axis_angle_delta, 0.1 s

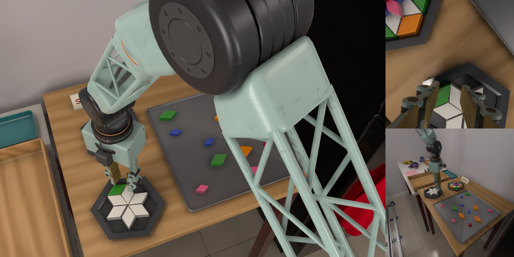R 727 259 68, 1 0 -100, -74 -68 0, 40. Camera 184 319 1026, 53 -25 -81, -38 -92 4

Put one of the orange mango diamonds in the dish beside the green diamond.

position: -0.1 -5.0 0.5; rotation: -0.08 0.17 -0.98 2.1
